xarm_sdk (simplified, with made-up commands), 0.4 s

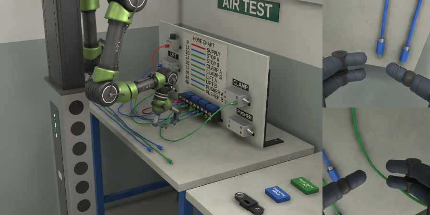R 292 -171 936, 36 -2 -93, 93 -3 36, 24, tips 0 -21 130, 12 20 130, -12 20 130. L 228 565 926, 14 8 -99, -99 0 -14, 24, tips 0 21 129, 12 -20 130, -12 -20 130. Base. Camera -678 -1917 1776, 44 83 -35, 88 -47 -1
right.set_servo_cartesian([291.8, -170.5, 935.6, 158.8, 0.7, 88.1])
right.set_gripper_position(163)
right.move_thumb(0.0, -21.2, 129.6)
right.move_index(11.5, 20.3, 130.4)
right.move_middle(-11.5, 19.9, 130.5)
left.set_servo_cartesian([227.9, 564.9, 926.2, -171.7, 4.7, -89.5])
left.set_gripper_position(161)
left.move_thumb(0.0, 21.1, 129.4)
left.move_index(11.5, -19.9, 130.5)
left.move_middle(-11.5, -20.0, 130.2)
base.move(0.0, 0.0, 0.0)

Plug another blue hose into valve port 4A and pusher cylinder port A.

right.set_servo_cartesian([292.0, -170.3, 935.6, 158.8, 0.7, 88.1])
right.set_gripper_position(162)
right.move_thumb(0.0, -21.0, 129.5)
right.move_index(11.5, 21.2, 130.9)
right.move_middle(-11.5, 19.8, 130.6)
left.set_servo_cartesian([228.8, 584.9, 926.7, -171.8, 4.8, -89.4])
left.move_thumb(0.0, 21.0, 128.9)
left.move_index(11.5, -20.1, 130.5)
left.move_middle(-11.5, -20.2, 130.6)
base.move(-0.9, -17.0, 0.0)
